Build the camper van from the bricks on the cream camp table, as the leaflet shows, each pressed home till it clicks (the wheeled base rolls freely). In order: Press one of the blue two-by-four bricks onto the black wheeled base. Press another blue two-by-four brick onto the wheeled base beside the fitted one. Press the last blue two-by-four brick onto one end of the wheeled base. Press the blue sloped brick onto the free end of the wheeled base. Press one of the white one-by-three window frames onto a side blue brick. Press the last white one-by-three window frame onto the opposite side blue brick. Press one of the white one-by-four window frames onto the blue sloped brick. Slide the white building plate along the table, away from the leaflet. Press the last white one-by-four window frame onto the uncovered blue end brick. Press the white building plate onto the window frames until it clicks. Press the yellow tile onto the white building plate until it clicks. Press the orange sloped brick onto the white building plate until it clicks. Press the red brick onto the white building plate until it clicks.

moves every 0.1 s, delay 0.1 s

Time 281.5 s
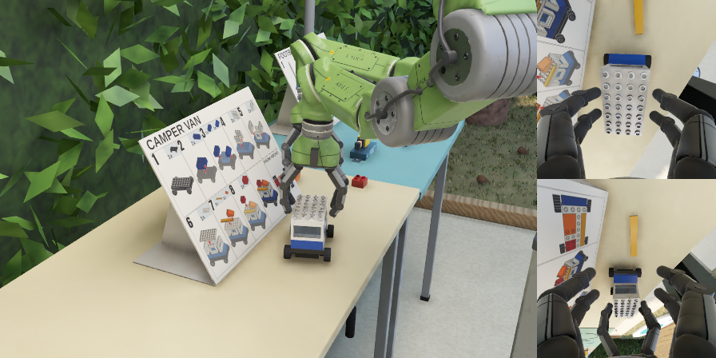C524 R526625552503592461600493493085t518450647i518550647m482550647r482450647e588566533 L524631517499600498599501484071t518543646i518457645m482449649r482543645e551559446

Lm500509498
Lm500511498
Lm500507498
Rt500499500i500501500m500502500r500498500
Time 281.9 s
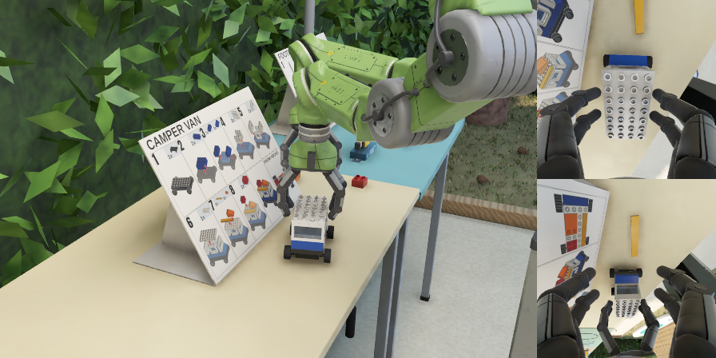C524 R526625552504592461600493493085t518450647i518550647m482550647r482450647e588566533 L524632517500600499599500484071t518543646i518457645m482455646r482543645e551559446

Rt500493501i500507501m500508501r500493501
Rt500485501i500515501m500516501r500485501
Rt500480500i500520500m500520500r500480500
Rt500487500i500516499m500515499r500484499
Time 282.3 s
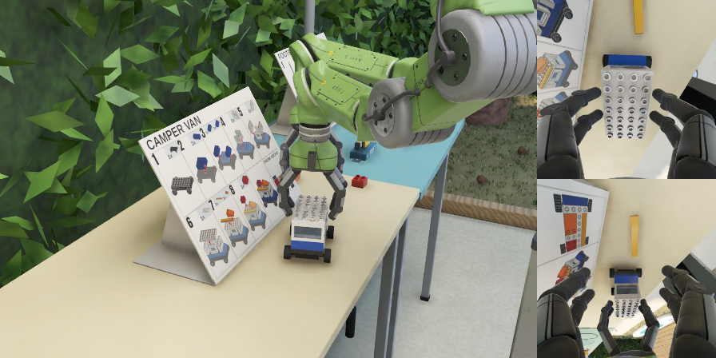C524 R526625552503592461600493493108t518438648i518562648m482562648r482438648e588566533 L524632517500600499599500484071t518543646i518457645m482457645r482543645e551559446

Rt500492499
Rt500495499
Rt500498500
hold
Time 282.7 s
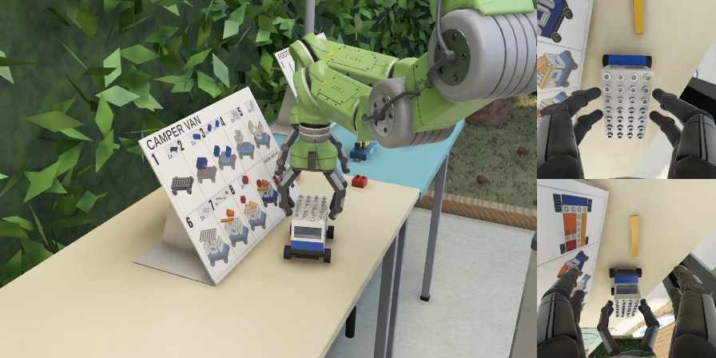C524 R526625552503592461600493493126t519425647i518574647m482574647r482426647e588566533 L524632517500600499599500484071t518543646i518457645m482457645r482543645e551559446

R501501500501500500500t500508500i500494500m500495500r500506500 L501497499
R503502500503500500500t500513500i500489500m500489500r500511500 L501491499
R505504500504500500500t500510499i500489499m500489499r500511499 L500481499500498500500
R506505500504500501500t500508499i500490499m500490499r500510499 L498470498500495500500
